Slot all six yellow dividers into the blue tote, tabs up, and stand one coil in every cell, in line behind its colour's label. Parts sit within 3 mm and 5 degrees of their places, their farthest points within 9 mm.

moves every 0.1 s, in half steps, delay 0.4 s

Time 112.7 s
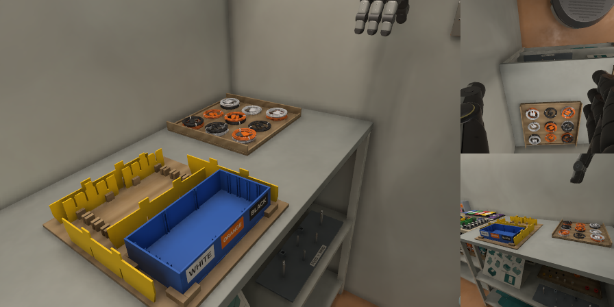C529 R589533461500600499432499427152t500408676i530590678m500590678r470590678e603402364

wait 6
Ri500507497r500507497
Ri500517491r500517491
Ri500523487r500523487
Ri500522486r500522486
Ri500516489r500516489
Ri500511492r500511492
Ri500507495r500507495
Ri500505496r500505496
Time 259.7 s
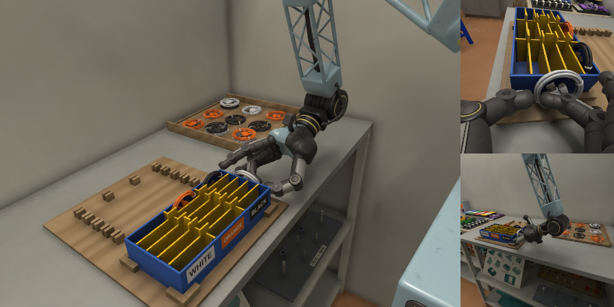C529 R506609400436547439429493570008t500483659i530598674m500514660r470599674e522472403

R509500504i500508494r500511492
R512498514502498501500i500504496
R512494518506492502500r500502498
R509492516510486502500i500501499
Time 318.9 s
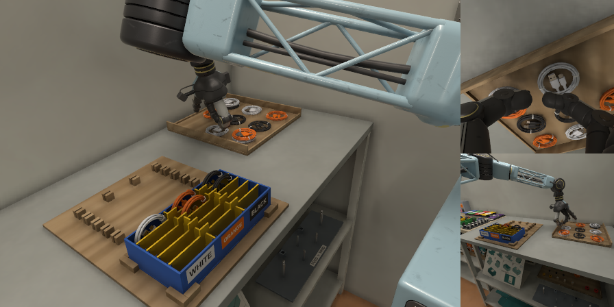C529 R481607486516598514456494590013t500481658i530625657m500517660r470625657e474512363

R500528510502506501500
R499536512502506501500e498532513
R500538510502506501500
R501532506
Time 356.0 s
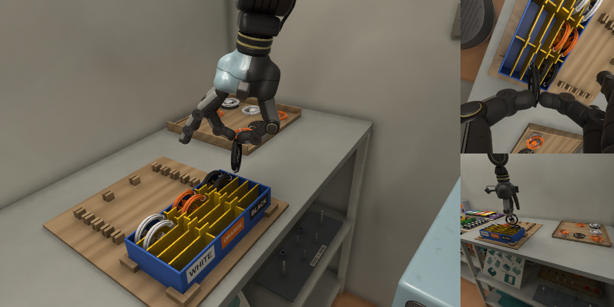C529 R493575392480598507406479526004t500485658i530595676m500512660r470594676e539423315

R496520495502530501500e468518476
R499528497500518500500e473516493
R500528500e478512507
R500520500500502500500e486506510
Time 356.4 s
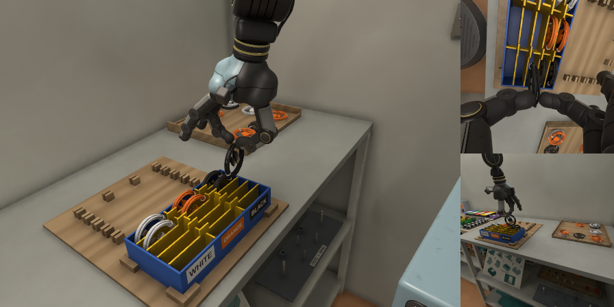C529 R492577391481598512417478551004t500485658i530595676m500512660r470594676e535426308

hold
hold
hold
R497506505
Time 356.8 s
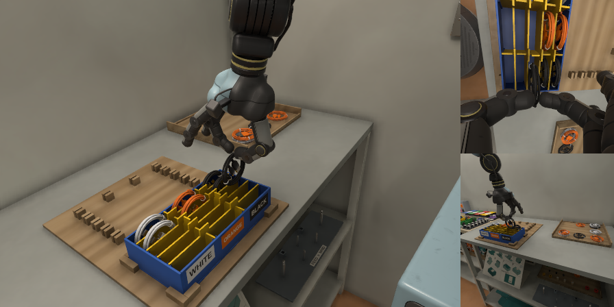C529 R492582390483598513422478558004t500485658i530595676m500512660r470594676e530428308

R492512509501500503500
R492520509
R497524505
R499534502
R500542500
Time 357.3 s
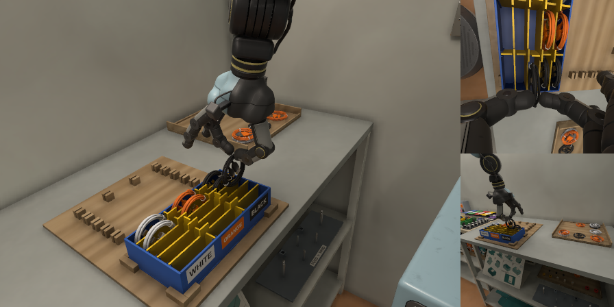C529 R492583391482598514422478558004t500485658i530595676m500512660r470594676e529429310

R500546500e469518527
R500544500e470520525
R500538500e474516523
R500530500e481512521
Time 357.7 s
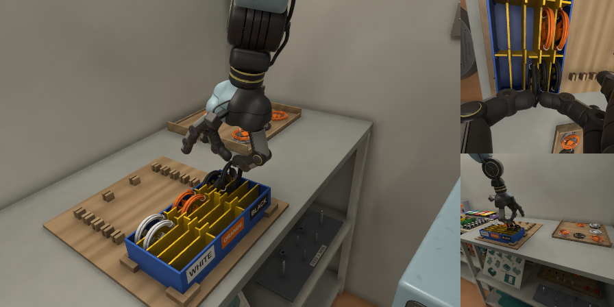C529 R490589392482597514422477558004t500485658i530595676m500512660r470594676e524431315

R500518500e487508515
R501510498e492506509
R500504500
hold
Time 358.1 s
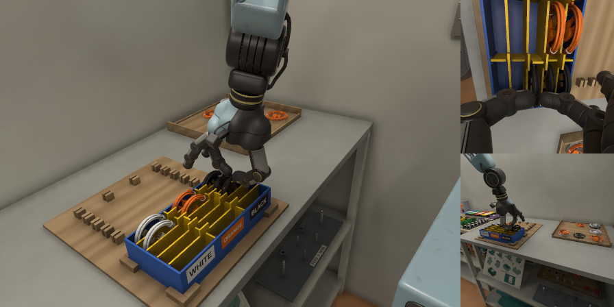C529 R490597392482597514422477558004t500485658i530595676m500512660r470594676e519434319

R500502500i500499500m500490495
hold
hold
Rt500504498m500495498
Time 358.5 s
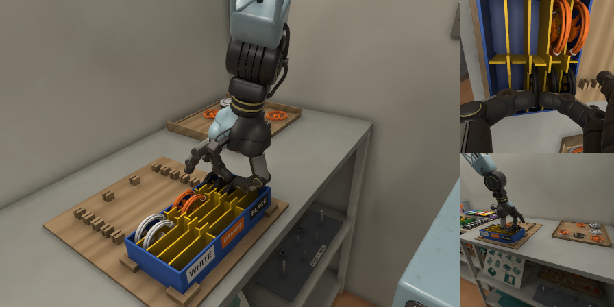C529 R490599392481597514422477558004t500485658i530595676m500512660r470594676e518435320

Rt500499500i500501500m500499500
Rm500501500
hold
R502498501t500498500m500502500
R503492499
R502482501500502500500t500499500i500502499r500502499
R502470501500504500500i500514492r500514492
R501468506501514498500t500498500i500520489m500503500r500520489
R501476513502526497500i500520488r500520488
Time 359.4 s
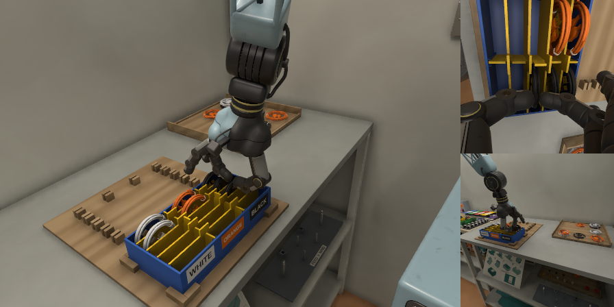C529 R491599392481597514422477558007t500483658i530595676m500514660r470594676e518435320

R500488517503536495500i500516489r500517488e466530440
R498492520505540493500i500510492r500511491
R501492520505540493500i500507494r500508494
R502492526503538495500
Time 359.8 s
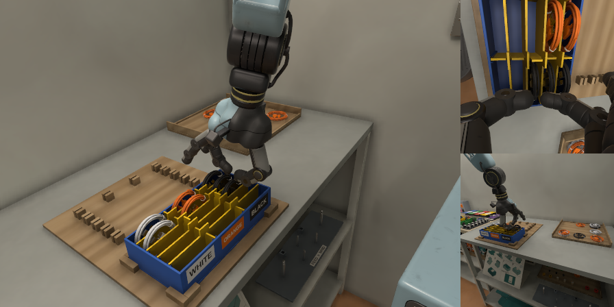C529 R491593393483597515426477563010t500482658i530610668m500515660r470609668e520433314

R504496532502538494500i500503497r500502498
R504498539502540494500e434566462
R504498544503540492500i500503497
R502500550503540492500i500504496r500505496
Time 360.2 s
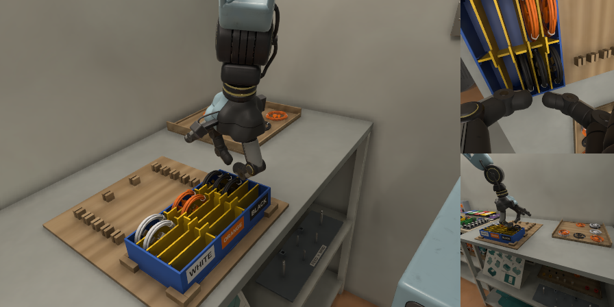C529 R491591397491597521445478580013t500481658i530622659m500517660r470624658e511442302

R506500555502538494500i500504496r500505496
R507502556502538494500
R508502559500538493500
R505504562499540494500i500504496e441574532
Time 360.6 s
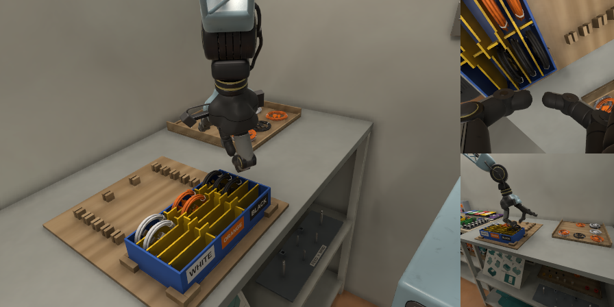C529 R492591405502597523468479592013t500481658i530622660m500517660r470620661e498456297

R506504568499540494500
R510506570499538494500
R509506572499538494500
R509508575499538494500
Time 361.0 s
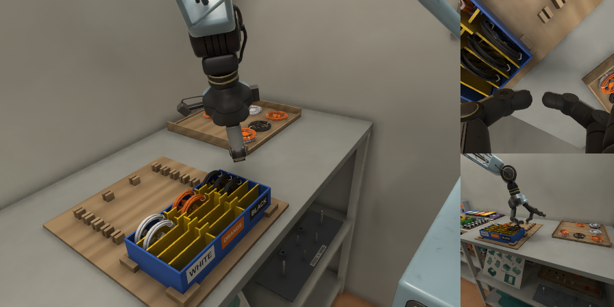C529 R494591416513597521493479598013t500481658i530622659m500517660r470625657e486469302

R509508575499540494500e465564578
R509508575499540494500e471564584
R508508576496538495500e478560592
R510510577496538495500
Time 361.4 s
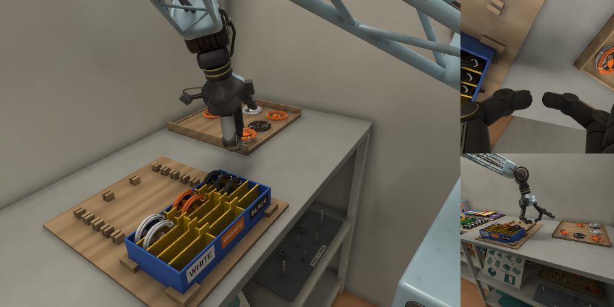C529 R495592430522596515520480596013t500481658i530622659m500517660r470625657e477482315

R511512578495538497500
R510512577497538498500
R510512577497538498500
R511512576495538497500e512550606
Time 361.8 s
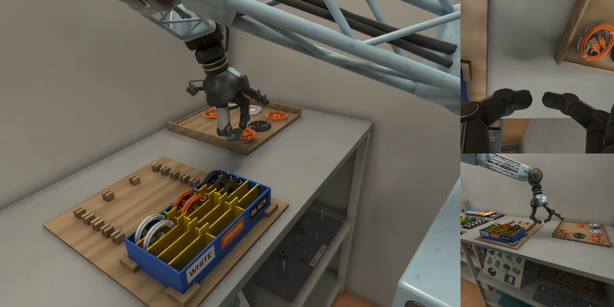C529 R497594445530595506545480587013t500481658i530622659m500517660r470625657e472495333

R511514576495540497500
R510514573497540498500
R510512570496538499500
R511514568496538499500
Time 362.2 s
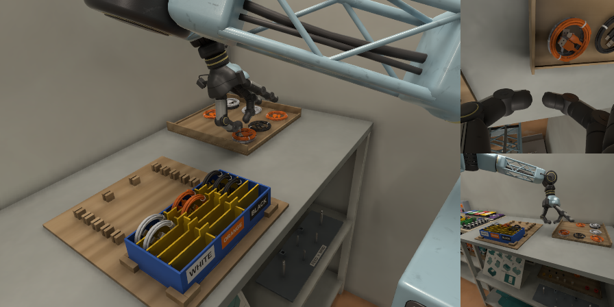C529 R499596461533594495567481572013t500481658i530622659m500517660r470625657e474504355

R509514567494538498500e546536602
R510516563493540500500e551538599
R508514559494540501500e555534596
R510514556494540501500e559530590
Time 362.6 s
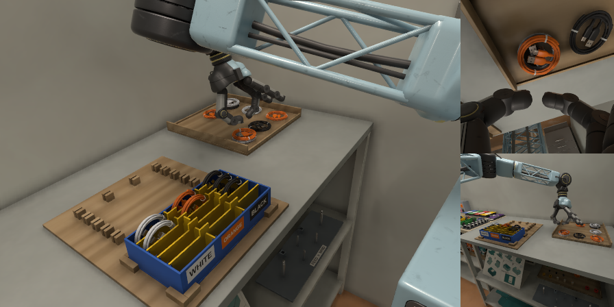C529 R501599475532593482583481552013t500481658i530622659m500517660r470625657e480512376

R509514550495538504500
R510516546495538504500
R508514542495538504500
R506514541494538501500
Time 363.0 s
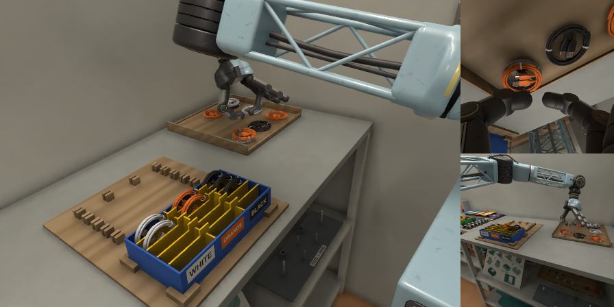C529 R502602487527591470594481527013t500481658i530622659m500517660r470625657e491520396

R505512535496532502500
R505510525496522502500
R502502511498512503500
R499500504
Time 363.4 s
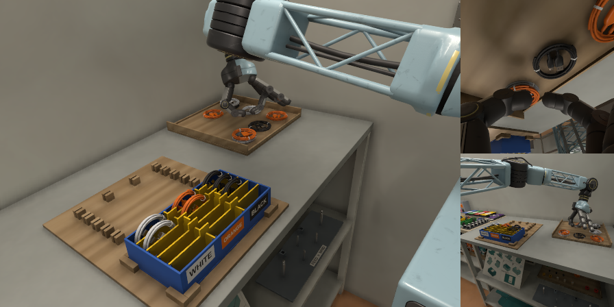C529 R504605496517590461598482502013t500481658i530622659m500517660r470625657e504524411

hold
R500500500
hold
R500500500
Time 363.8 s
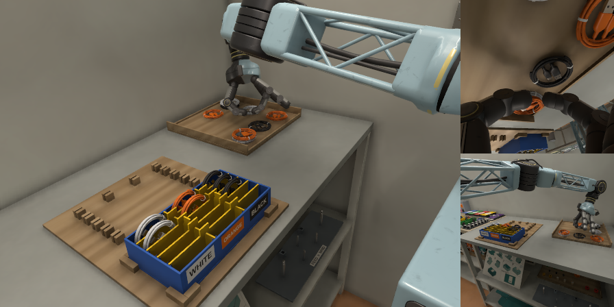C529 R505606500511589456598482489013t500481658i530622659m500517660r470625657e510526417

R500508500500502500500
R501516498
R502528497500502500500
R502536497500502500500e495524497
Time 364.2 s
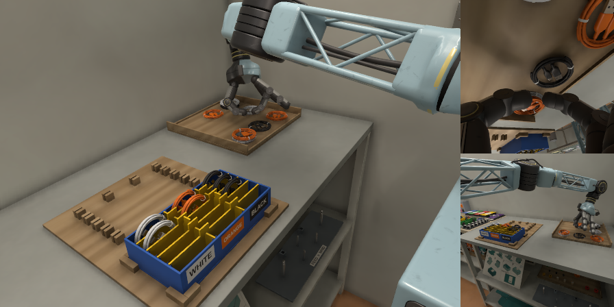C529 R505607501511589456598483489013t500481658i530622659m500517660r470625657e510526417

R502538497
R503534499
R500522500
R500514500
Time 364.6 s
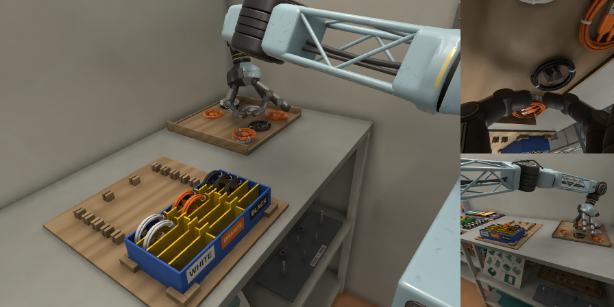C529 R505610500510589456598483487013t500481658i530622659m500517660r470625657e510529417

R500508500
hold
Rm500500502
hold
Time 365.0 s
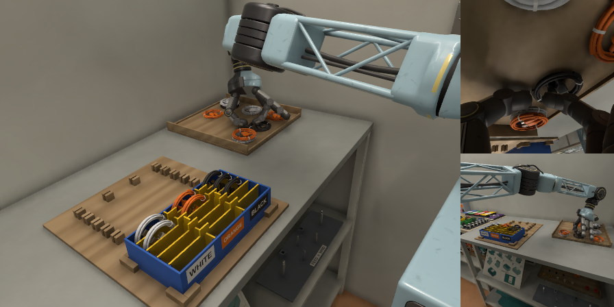C529 R505616500510589456598483487013t500481658i530622659m500517659r470625657e510532417

Rm500501503
Rt500504500i500503497m500499502
Rt500505500m500497501
Rm500496501
Rt500501500
Rt500499500m500497502
Rt500500499m500500501
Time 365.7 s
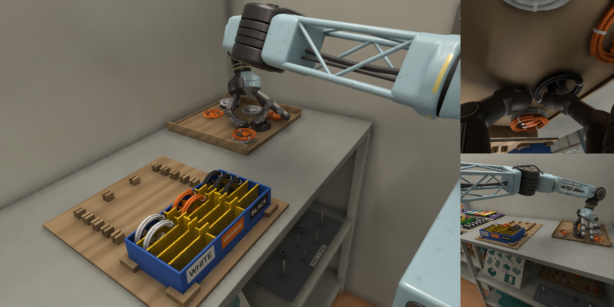C529 R505616500510589456598482487011t500482658i530622660m500516659r470625657e510532417

Rt500504498i500501499m500497499r500497502
Rt500507496i500497502m500493496r500493506
R500500500t500507496i500493505m500491496r500493506
R500492500t500507496i500493506r500492506
R499482494504492501500i500495503r500492506
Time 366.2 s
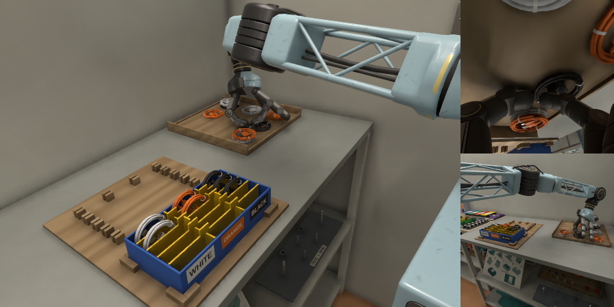C529 R505616500510589456598483487006t500483658i530621660m500513659r470625657e510532417

R499474487510480502500t500505497i500498501m500493497r500492506
R496470481515470503500t500504498i500497502m500494497r500492505
R499472477519466501500t500505497i500493504m500493496r500492505
R500474476519464501500m500492496r500492505e429466419
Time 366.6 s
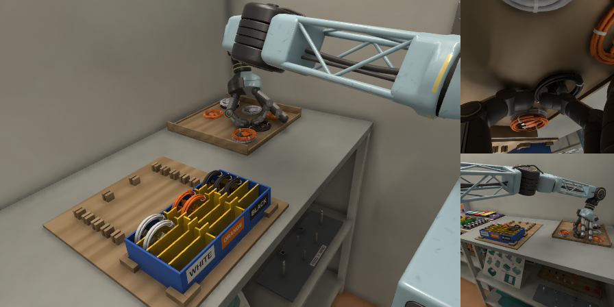C529 R505616500510589456598483487005t500484658i530611668m500513659r470616664e508530416

R498474474519462501500t500506497i500496502m500491495r500492505e432470412
R499476473519462501500t500507496i500496502m500490494r500493504
R500476466520462502500i500496502
R501476460519462504500i500495502m500489494
